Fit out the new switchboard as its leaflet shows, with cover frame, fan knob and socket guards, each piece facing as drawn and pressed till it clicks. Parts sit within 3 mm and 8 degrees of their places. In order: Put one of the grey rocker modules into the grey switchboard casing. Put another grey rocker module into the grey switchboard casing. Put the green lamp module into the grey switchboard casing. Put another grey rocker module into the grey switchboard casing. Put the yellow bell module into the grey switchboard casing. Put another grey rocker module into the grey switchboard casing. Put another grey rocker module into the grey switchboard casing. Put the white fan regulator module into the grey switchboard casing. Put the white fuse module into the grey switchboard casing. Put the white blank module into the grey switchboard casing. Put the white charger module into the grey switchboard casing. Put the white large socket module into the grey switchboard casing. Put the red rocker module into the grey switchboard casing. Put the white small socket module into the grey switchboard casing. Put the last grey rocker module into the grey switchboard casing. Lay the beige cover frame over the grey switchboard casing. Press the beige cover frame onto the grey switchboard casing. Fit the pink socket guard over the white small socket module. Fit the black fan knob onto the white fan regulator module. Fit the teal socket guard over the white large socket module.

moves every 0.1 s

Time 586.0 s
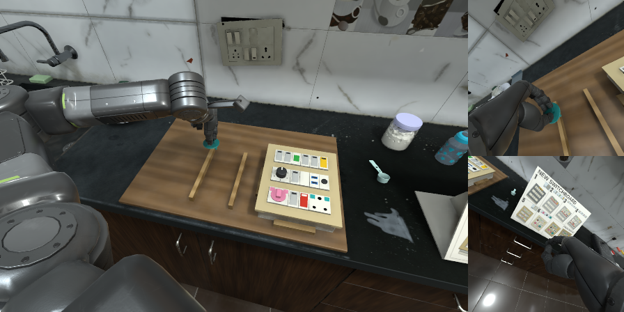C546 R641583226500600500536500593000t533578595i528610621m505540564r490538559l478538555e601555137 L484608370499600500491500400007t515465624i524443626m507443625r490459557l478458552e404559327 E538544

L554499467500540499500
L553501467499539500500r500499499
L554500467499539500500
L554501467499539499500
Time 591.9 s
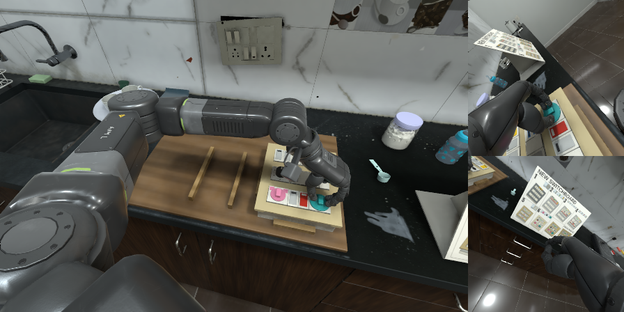C546 R641583226500600500536500593000t533578595i528610621m505540564r490538559l478538555e600555137 L550616328503600500403503524021t515472624i524435626m507436625r490458557l478459552e449572347 E538544

L497477501t500517500i500484500m499483500r500502506l500501504
L492467502t500517500i500483500m499483500r500500504
L483460505t500518500i500483500m499483500r500500504
L473456508t500518500i500483500m500483500r500500502l500500502
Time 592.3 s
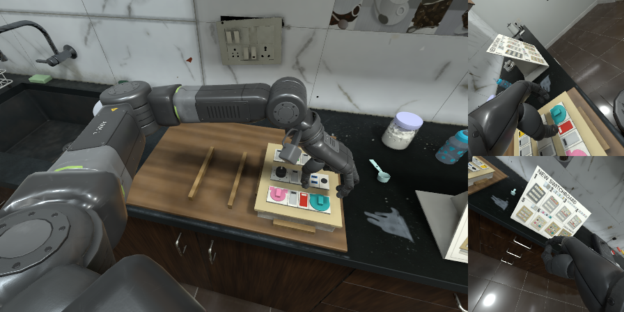C546 R641583226500600500536500593000t533578595i528610621m505540564r490538559l478538555e600555137 L547604329503600500403503524064t515493625i524414626m506415626r490459563l478460556e446567348 E538544

L462457511t500518499i499486500m500482500r500500502
L454461512t500514498i500487498m500485499r500500502
L450471513i500491498r500501502l501501503e455484487
L450480513
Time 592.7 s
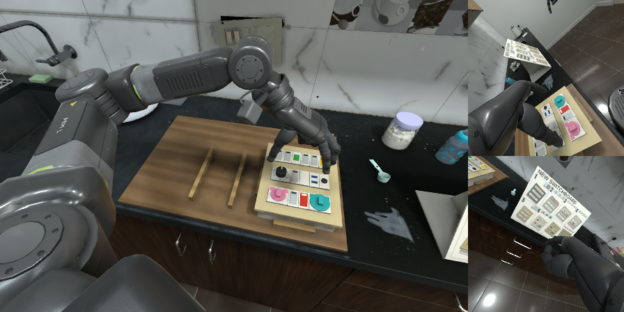C546 R641583226500600500536500593000t533578595i528610621m505540564r490538559l478538555e600555137 L530589333503600500403503524096t515511623i524396625m506395625r490459565l478460558e430560344 E538544

L454490512t500501500
L460497511
L471500509
L482500506
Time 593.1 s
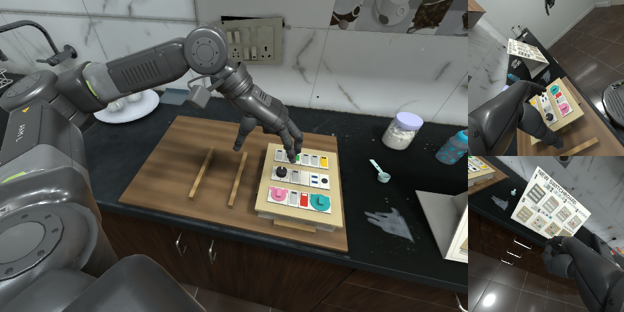C546 R641582226500600500536500593000t533578595i528610621m505540564r490538559l478538555e601555137 L513586337503600500403503524096t515513623i524394624m506394625r490460566l479461560e415558336 E538544

L492500503
hold
hold
hold
hold
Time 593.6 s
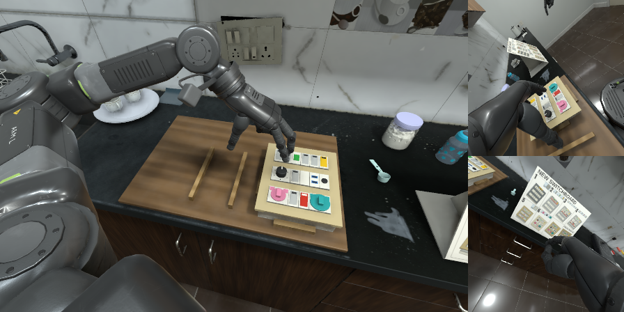C546 R641582226500600500536500593000t533578595i528610621m505540564r490538559l478538555e601555137 L511586337503600500403503524096t515512623i524394624m506394625r490460566l479461560e413558335 E538544

hold
L501500501
hold
hold
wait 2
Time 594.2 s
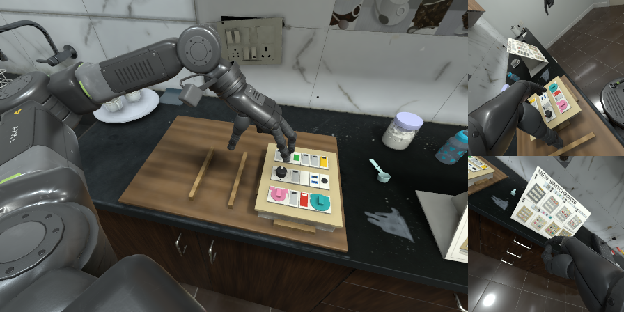C546 R641582226500600500536500593000t533578595i528610621m505540564r490538559l478538555e601555137 L511586337503600500403503524096t515512623i524394624m506394625r490460566l479461560e414558335 E538544

hold
hold
hold
hold
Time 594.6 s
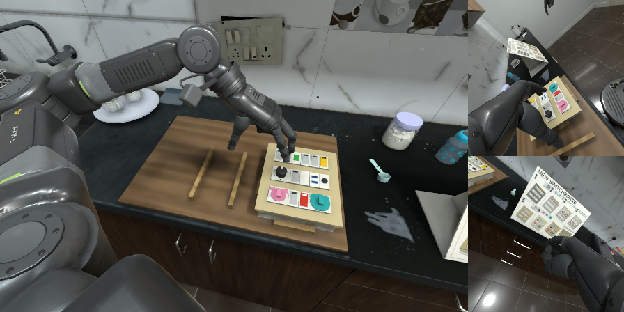C546 R641582226500600500536500593000t533578595i528610621m505540564r490538559l478538555e601555137 L511586337503600500403503524096t515512623i524394624m506394625r490460566l479461560e414558335 E538544

done
